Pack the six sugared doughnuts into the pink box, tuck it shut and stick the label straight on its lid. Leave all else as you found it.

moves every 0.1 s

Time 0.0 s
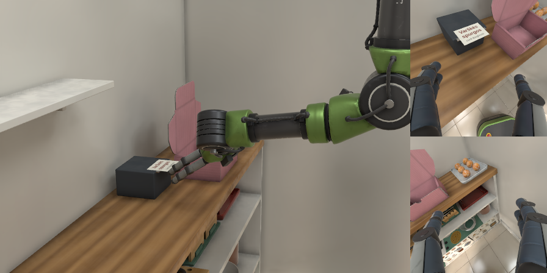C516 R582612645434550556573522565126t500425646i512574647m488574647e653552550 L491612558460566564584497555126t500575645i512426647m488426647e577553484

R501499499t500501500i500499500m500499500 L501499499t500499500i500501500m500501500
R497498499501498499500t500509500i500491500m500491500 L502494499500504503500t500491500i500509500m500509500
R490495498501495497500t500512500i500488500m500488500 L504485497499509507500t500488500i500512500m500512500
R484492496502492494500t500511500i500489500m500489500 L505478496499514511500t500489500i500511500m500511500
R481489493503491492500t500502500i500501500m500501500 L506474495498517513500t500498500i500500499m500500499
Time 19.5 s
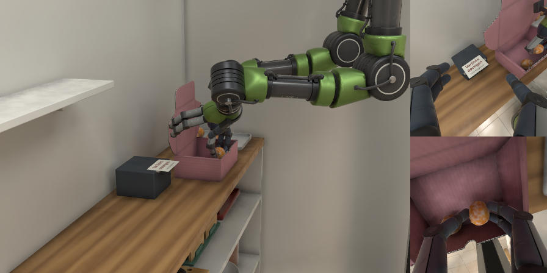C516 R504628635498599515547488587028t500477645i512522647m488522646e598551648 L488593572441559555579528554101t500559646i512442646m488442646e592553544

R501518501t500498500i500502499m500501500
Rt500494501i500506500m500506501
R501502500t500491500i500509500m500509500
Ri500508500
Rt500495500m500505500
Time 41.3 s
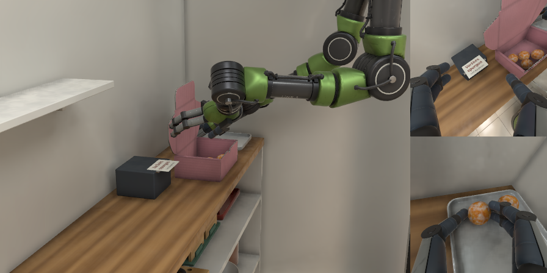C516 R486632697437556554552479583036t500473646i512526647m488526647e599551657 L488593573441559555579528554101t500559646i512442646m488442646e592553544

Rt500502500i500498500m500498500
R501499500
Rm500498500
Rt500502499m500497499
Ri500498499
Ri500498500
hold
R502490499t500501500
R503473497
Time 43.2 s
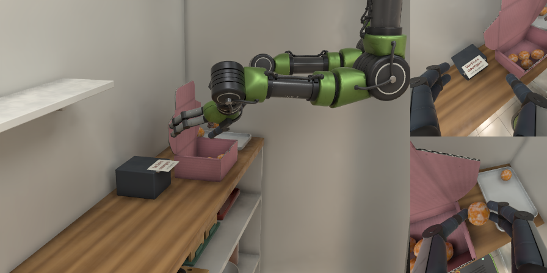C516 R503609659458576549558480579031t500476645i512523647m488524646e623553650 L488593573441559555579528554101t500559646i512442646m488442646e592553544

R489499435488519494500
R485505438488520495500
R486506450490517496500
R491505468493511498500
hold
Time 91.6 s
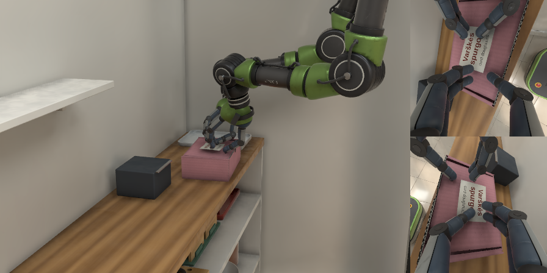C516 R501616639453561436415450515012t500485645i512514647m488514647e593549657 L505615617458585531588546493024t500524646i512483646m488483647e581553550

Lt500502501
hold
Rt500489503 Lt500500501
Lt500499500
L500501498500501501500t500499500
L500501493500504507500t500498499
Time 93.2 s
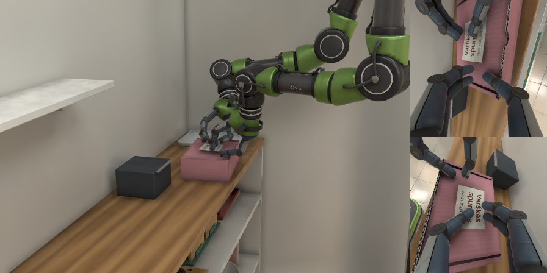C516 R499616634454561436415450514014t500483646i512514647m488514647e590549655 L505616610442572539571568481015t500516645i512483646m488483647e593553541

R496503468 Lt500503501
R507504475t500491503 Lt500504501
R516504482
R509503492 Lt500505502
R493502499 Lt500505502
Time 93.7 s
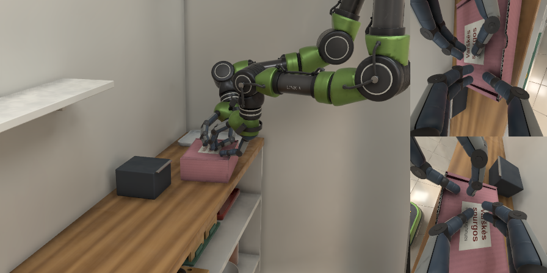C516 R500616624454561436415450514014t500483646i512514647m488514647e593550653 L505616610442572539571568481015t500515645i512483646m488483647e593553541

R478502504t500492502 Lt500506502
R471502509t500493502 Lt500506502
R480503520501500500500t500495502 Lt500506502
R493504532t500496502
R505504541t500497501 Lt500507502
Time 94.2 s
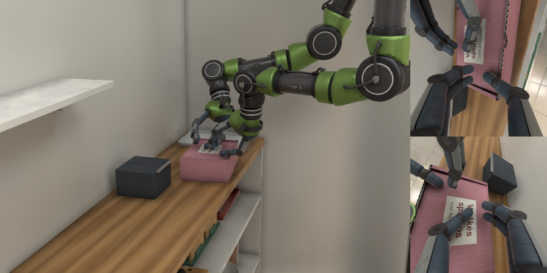C516 R493615628454561435414450514016t500481647i512514647m488514647e584546655 L505616610442572539571568481016t500516645i512483646m488483647e593553541

R511504544t500496501
R519503531t500495501
R526503514t500495501 Lt500508502
R532503500
R532503492
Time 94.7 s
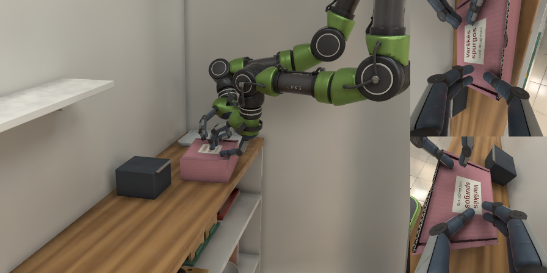C516 R500616640454561436415450514013t500484646i512514647m488514647e591548657 L505615610442572539571568481017t500517645i512483646m488483647e593553540

R521503480 Lt500508502
R507502468
R496502459 Lt500509502
R489502458
R483501472
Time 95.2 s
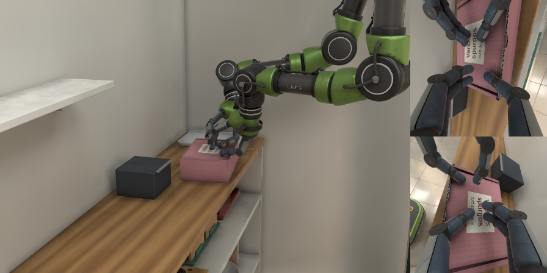C516 R503616630454562436415450513013t500485645i512514647m488514647e595550653 L505615610442572539571568481017t500517645i512483646m488483647e593553541

R480501490
R486501511
R495502524 Lt500509502
R501502524
Rt500496501
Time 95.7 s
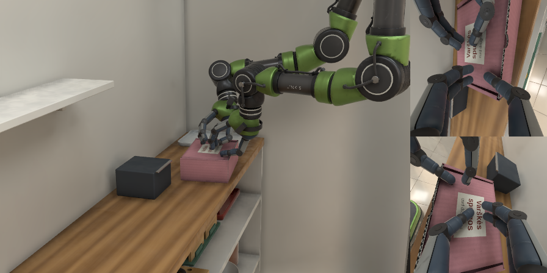C516 R498616630454561436414450513014t500484646i512514647m488514647e590548655 L505615610442572539571568481017t500518645i512483646m488483647e593553541

R503502507
hold
hold
hold
R502502490501498500500
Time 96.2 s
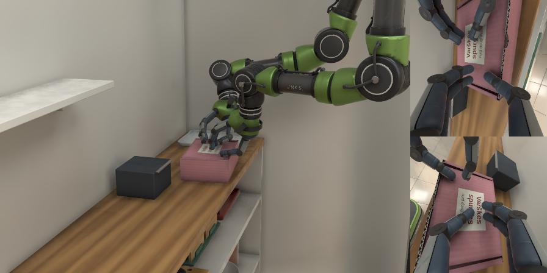C516 R498616632454561436415450513013t500484645i512514647m488514647e590549655 L505615610442572539571568481018t500518645i512483646m488483647e593553541

R502502479500497500500t500496502 Lt500509503
R504502470500497500500t500496502
R504502468 Lt500510503
R497501478
R488501489
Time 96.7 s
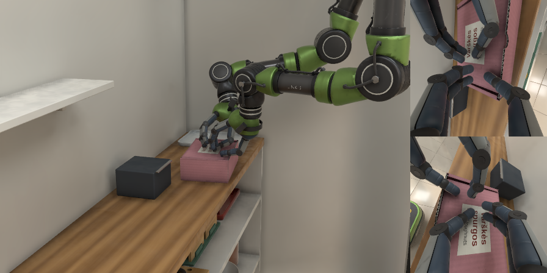C516 R498616622456561434414450511012t500485646i512514647m488514647e591549653 L505615610442572539571568481018t500518646i512483646m488483647e593553541

R481501499
R479501503t500495501
R484501503
R490501502
hold
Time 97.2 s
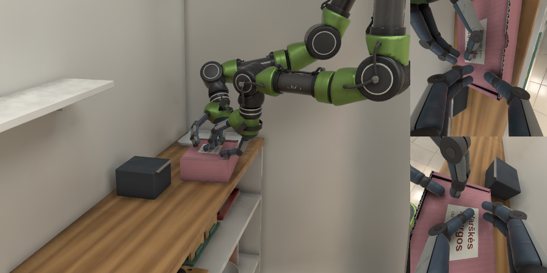C516 R492616623456561434414450511014t500483646i512514647m488514647e583546653 L505615610442572539571568481018t500518646i512483646m488483647e593553541

Rt500497501
hold
hold
R501493502t500498501 L502496499
R503484505t500494501i500505500m500505500 L502489498t500514502i500496500m500496500
R509478516501502502500t500485500i500513500m500513500 L504482493501499500500t500520501i500491500m500491500
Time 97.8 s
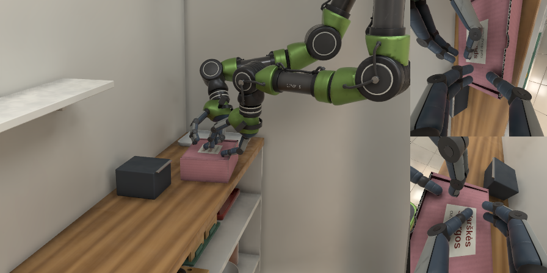C516 R492614623456561434414450511017t500481646i512515647m488515647e584546653 L505614610442572539571568481022t500522647i512483646m488483647e593553540

R516476527502504503500t500489499i500513500m500513500 L507479487502498502500t500517500
R524480540503506505500t500493499i500510500 L512479477504497503500t500504499
R529482548503506506500t500499499 L517480469505497505500t500493498
R531485553503507506500 L519481463506496505500t500490499
R531486555503507506500 L519482460507496506500
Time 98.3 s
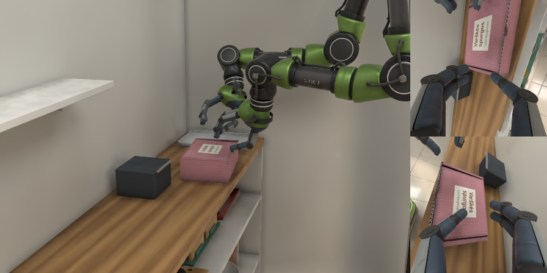C516 R502605642447561441419444516040t500471645i512527647m488528647e599551655 L510605599437567540569572488038t500529646i512474646m488475647e604552534

R530487556504508506500 L519483458507496506500
R528487553504507506500 L518484460506496505500
R521491537503505505500 L513488472504497504500
R512495520 L508493485
hold
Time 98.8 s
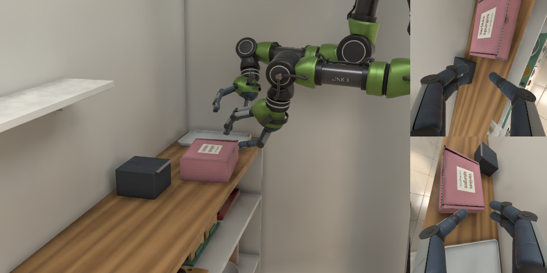C516 R511601658438559448424438519040t500471645i512528647m488528647e610553654 L515600587432560542565576496036t500527646i512474646m488474647e620547530

hold
hold
hold
hold
hold
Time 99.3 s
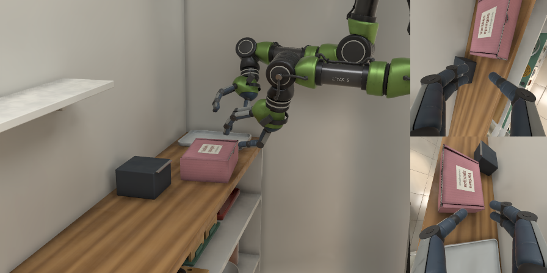C516 R510601658438559448424438519040t500471645i512528647m488528647e610553654 L515600587432560542565576496036t500527646i512474646m488474647e621547530

hold
hold
hold
hold
hold
hold
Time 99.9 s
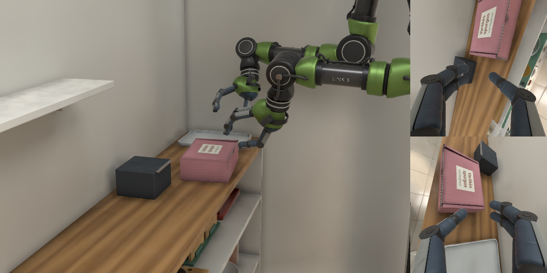C516 R510601658438559448424438519040t500471645i512528647m488528647e610553654 L515600587432560542565576496036t500527646i512474646m488474647e621547530

hold
hold
hold
hold
hold
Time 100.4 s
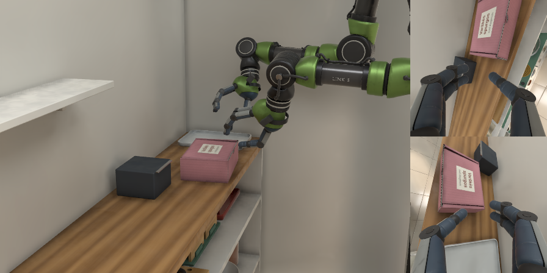C516 R510601658438559448424438519040t500471645i512528647m488528647e610553654 L515600587432560542565576496036t500527646i512474646m488474647e621547530

done
